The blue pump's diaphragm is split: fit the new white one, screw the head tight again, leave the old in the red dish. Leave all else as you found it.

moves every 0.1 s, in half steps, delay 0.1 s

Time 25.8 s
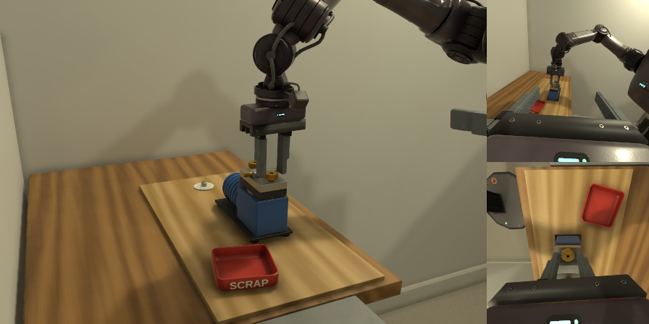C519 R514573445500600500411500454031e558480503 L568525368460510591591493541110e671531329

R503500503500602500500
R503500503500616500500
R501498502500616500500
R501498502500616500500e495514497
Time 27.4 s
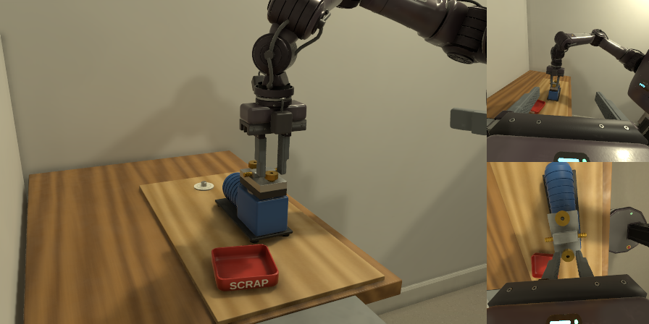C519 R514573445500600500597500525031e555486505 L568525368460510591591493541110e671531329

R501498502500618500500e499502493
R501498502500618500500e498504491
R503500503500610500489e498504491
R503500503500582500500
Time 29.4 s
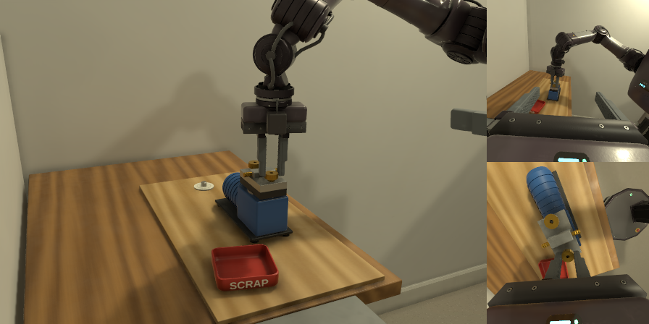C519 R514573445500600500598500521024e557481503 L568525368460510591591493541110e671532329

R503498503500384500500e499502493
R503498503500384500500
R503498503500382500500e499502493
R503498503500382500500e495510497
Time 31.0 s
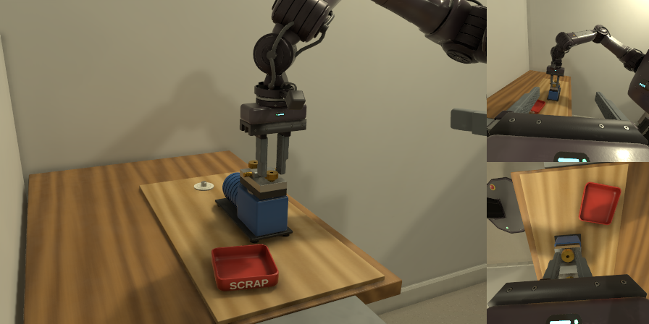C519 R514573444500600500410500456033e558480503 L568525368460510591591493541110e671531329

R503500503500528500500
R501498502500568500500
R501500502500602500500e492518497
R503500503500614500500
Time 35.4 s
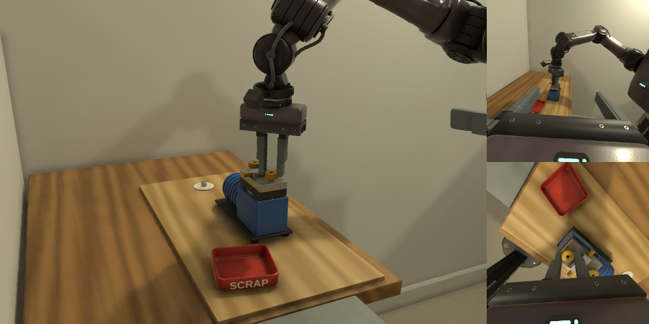C519 R514573444500600500403500525023e557481503 L568525368460510591591493541110e671531329

R501498504500388500510
R501498504500418500508e501500492
R501498504500450500500
R501498504500476500500e495508494
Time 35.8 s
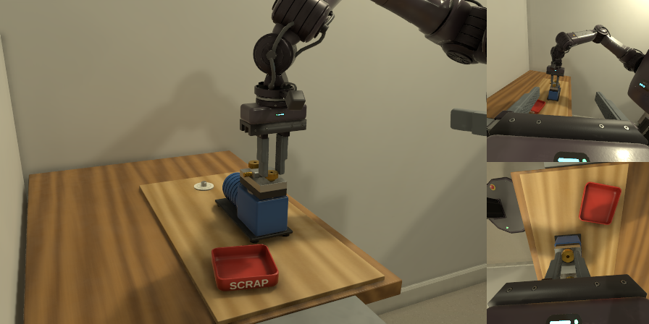C519 R514573445500600500410500456024e558480503 L568525368460510591591493541110e671531329

hold
hold
hold
hold
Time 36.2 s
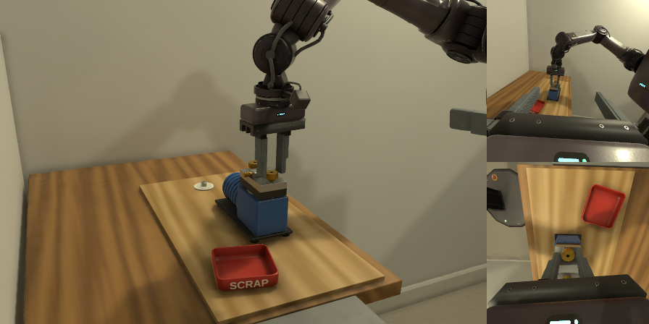C519 R514573445500600500413500450031e557481504 L568525368460510591591493541110e671531329

hold
hold
R503500503500514500500
R501500502500536500500
R501500502500568500500
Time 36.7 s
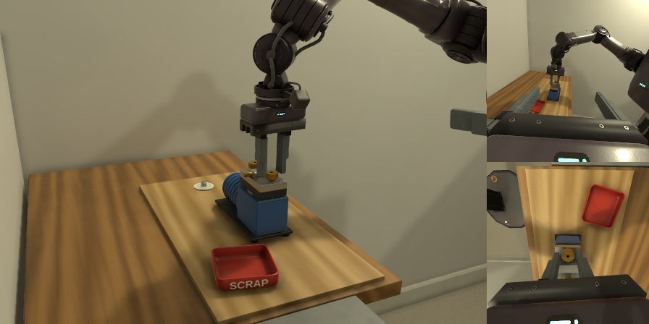C519 R514573445500600500411500454031e557481503 L568525368460510591591493541110e671531329

R503500503500594500500
R503500503500606500500
R501498504500610500500e494518500
R501498504498610501500e498506494
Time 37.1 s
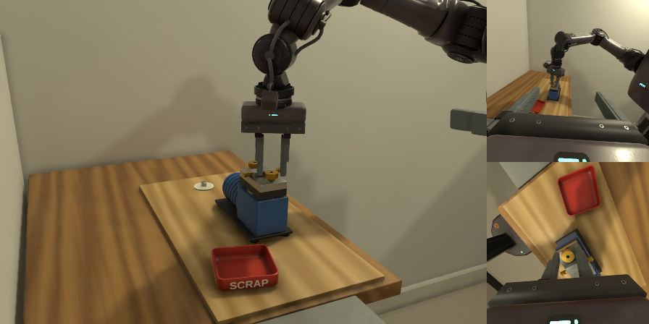C519 R514573444500600500401500516031e555485505 L568525368460510591591493541110e671531329

R503500503500608500500e501500492
R503500503500610500500e498502491
R501498502500610500500e498502491
R501498502500610500500e499504493
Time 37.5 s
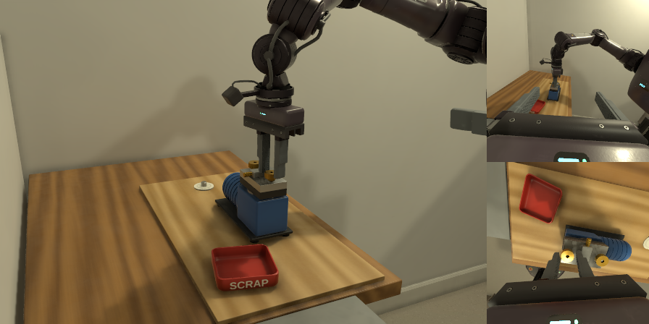C519 R514573445500600500446500584031e555486505 L568525368460510591591493541110e671531329

R503500503500610500500e499504493
R503500503501608502500e499504493
R503498503501608502500e499502493
R503498503500610500500e498504491
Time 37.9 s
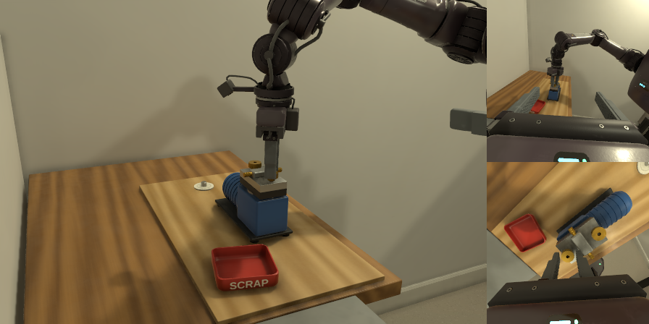C519 R514573445500600500526500596031e555486505 L568525368460510591591493541110e671531329

R501498502500610500500e501498492
R501500502500608500500
R501500502500604500488e501500492
R501500504500580500500
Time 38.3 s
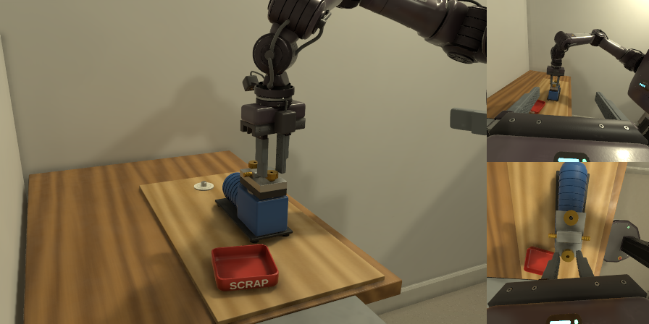C519 R514573444500600500589500546031e555486505 L568525368460510591591493541110e671531329

R503496503498546501500
R503500503500506500500
R503500503500472500500
R501498502500434500500e505486488
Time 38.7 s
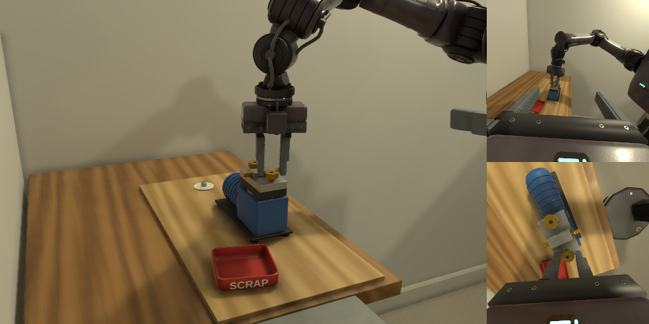C519 R514573445500600500599500510024e555486505 L568525368460510591591493541110e671531329

R501498502499404498500
R501498502500394500493
R503498503500392500504
R503498503500390500500
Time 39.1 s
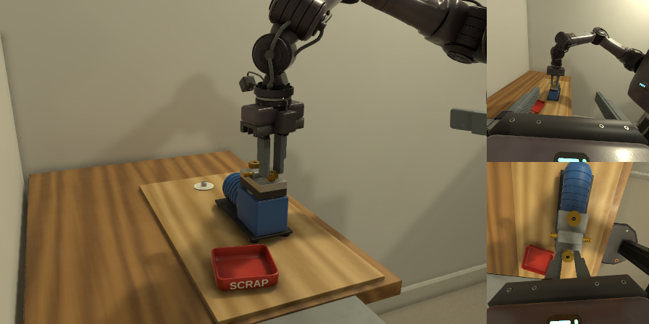C519 R514573445500600500574500567023e556483504 L568525368460510591591493541110e671531329

R503498503500390500500e502498490
R503498503500392500500
R503498503500390500500e498506494
R503498503500390500500
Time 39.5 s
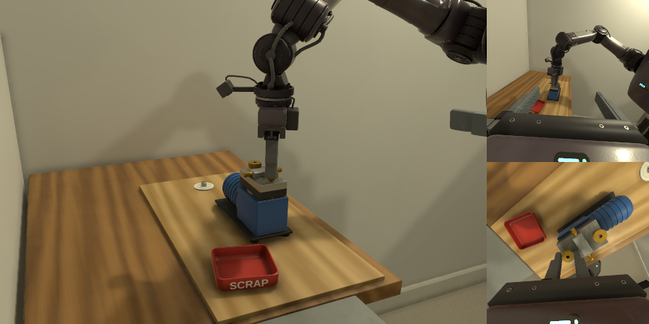C519 R514573445500600500500500600023e558480503 L568525368460510591591493541110e671532329

R503498503500392500500e498504494
R503498503500390500500e496508495
R503498503499390498500
R503498503500390500500e499502490
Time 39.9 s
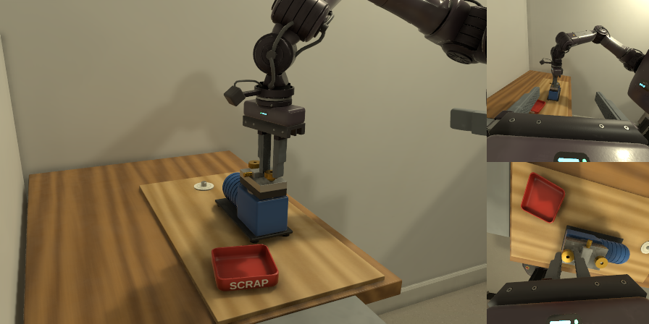C519 R514573444500600500426500567023e557481503 L568525368460510591591493541110e671531329

R501498504500390500500
R501498504500390500500e498504491
R503498503500396500500e495510494
R501498504500422500500
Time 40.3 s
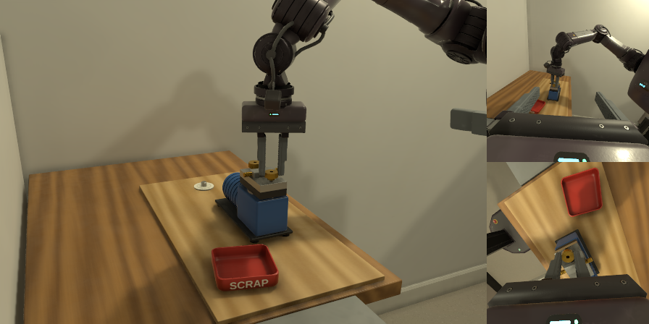C519 R514573444500600500401500489023e558480503 L568525368460510591591493541110e671531329

R501494504500452500500
R501494504500478500500
hold
hold
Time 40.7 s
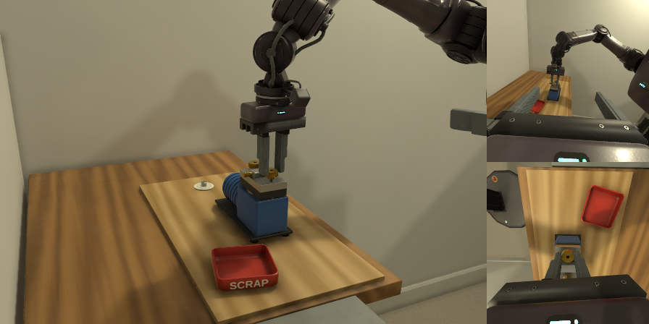C519 R514572445500600500413500450023e558480503 L568525368460510591591493541110e671531329

R504480499500506500500
R509466492500518500500
R522474470500540500500
R535498449500560500500
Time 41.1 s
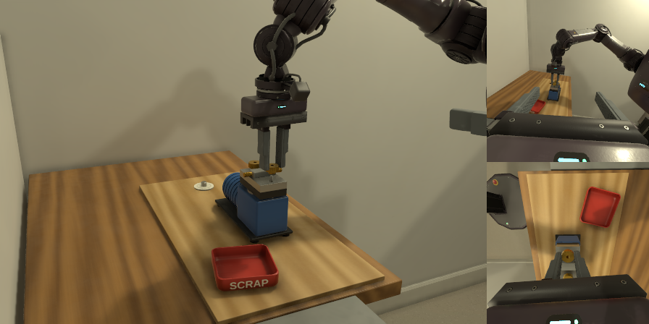C519 R515568444500600500410500455023e558478503 L568525368460510591591493541110e671531329

R537526442500578500500
R534548447500590500500
R529562457500596500500
R525566468498596501500
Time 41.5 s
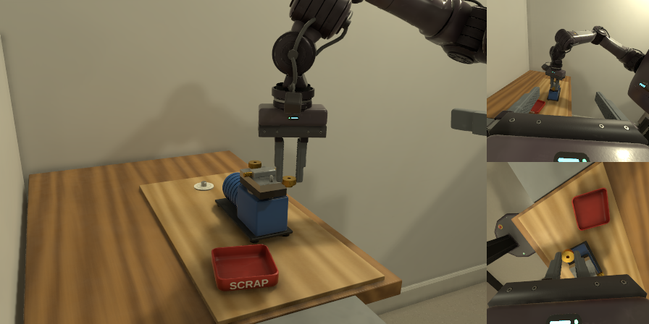C519 R522573431500600500401500510023e556485496 L568525368460510591591493541110e671531329

R519570476498592501500
R512572484498588501500
R509568492498574501500
R507560496500556500500
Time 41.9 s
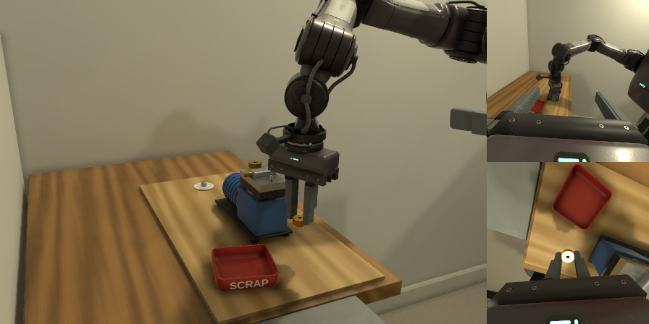C519 R526589425500600500431500573023e553497491 L568525368460510591591493541110e671531329

R504548499500538500500
R501536502498522501500
R501526504
R501518504500502500512
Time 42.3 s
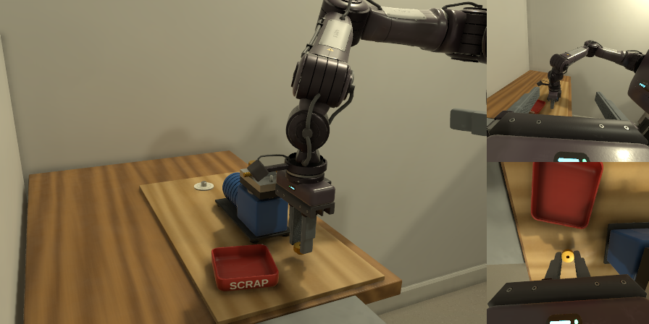C519 R526600424500600500457500590023e552506490 L568525368460510591591493541110e671531329

R501508504
R501502502
hold
hold
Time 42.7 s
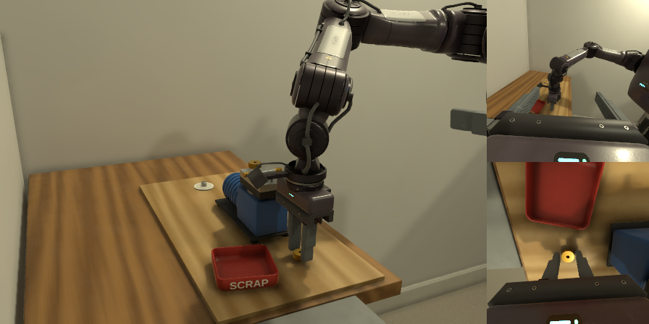C519 R526603424500600500458500591035e552507489 L568525368460510591591493541110e671531329

hold
R501470504500510500500
R500438506500528500500e504460505
R496412514500556500500e508436509
